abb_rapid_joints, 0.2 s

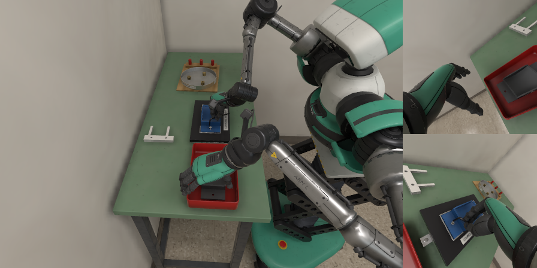R joints 131 18 -120 116 85 -97 148, 448 -88 87, 8 -8 -99, 54 -84 11, 0, tips 16 38 124, 24 53 126, 7 54 126, -10 43 56, -22 42 51. L joints 96 83 -70 129 74 -77 46, 464 279 168, 0 0 -100, -100 1 0, 96, tips 15 10 124, 21 -102 125, 4 -104 125, -12 -104 121, -28 -102 104. Torso joints 211. Base. Camera 448 622 695, 6 -70 -71, -100 -7 -2
T_ROB_R: MoveAbsJ [131.0,17.7,-119.5,115.9,85.3,-97.0,147.7], vmax, fine, tool0;
T_ROB_R: g_MoveTo 0.0;
T_ROB_R: Set_thumb [16.0,38.5,124.3];
T_ROB_R: Set_index [24.4,53.2,126.1];
T_ROB_R: Set_middle [7.0,53.5,125.8];
T_ROB_R: Set_ring [-10.0,43.3,56.2];
T_ROB_R: Set_little [-22.2,41.5,50.9];
T_ROB_L: MoveAbsJ [96.5,82.9,-70.2,128.9,73.6,-77.3,46.3], vmax, fine, tool0;
T_ROB_L: g_MoveTo 96.0;
T_ROB_L: Set_thumb [15.1,9.7,123.8];
T_ROB_L: Set_index [21.3,-102.1,125.5];
T_ROB_L: Set_middle [3.7,-103.8,125.3];
T_ROB_L: Set_ring [-12.4,-104.2,121.4];
T_ROB_L: Set_little [-27.6,-101.5,103.8];
Set_torso [211.1];
Set_base [0.0,0.0,0.0];

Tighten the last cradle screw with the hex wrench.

T_ROB_R: MoveAbsJ [134.8,30.1,-123.2,128.5,67.3,-83.3,127.7], vmax, fine, tool0;
T_ROB_R: Set_thumb [18.9,54.3,118.4];
T_ROB_R: Set_index [21.8,45.2,122.8];
T_ROB_R: Set_middle [6.0,45.6,121.9];
T_ROB_R: Set_ring [-10.1,43.4,55.7];
T_ROB_R: Set_little [-21.7,41.7,51.6];
T_ROB_L: MoveAbsJ [96.4,82.9,-70.2,129.0,73.5,-77.3,46.3], vmax, fine, tool0;
T_ROB_L: Set_thumb [15.2,10.6,123.9];
T_ROB_L: Set_index [21.3,-103.1,125.6];
T_ROB_L: Set_middle [3.7,-103.3,125.5];
T_ROB_L: Set_ring [-12.3,-103.9,121.4];
T_ROB_L: Set_little [-27.9,-103.1,103.4];
